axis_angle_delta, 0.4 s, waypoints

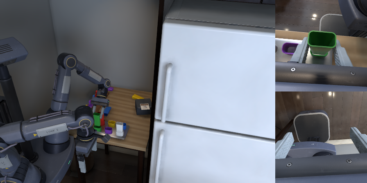R 418 -155 331, 0 0 -100, 0 -100 0, 110. L 249 355 130, -1 -70 -71, -100 1 1, 45. Base. Camera 743 -785 1114, -17 82 -54, 98 22 3

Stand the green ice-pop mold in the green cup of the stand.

right position: 0.0 0.0 0.0; rotation: 0.43 -0.90 0.01 0.1
left position: 0.0 -0.1 -2.1; rotation: 0.31 0.81 0.50 0.5; gripper: 4.1
base: 0.0 0.0 0.0
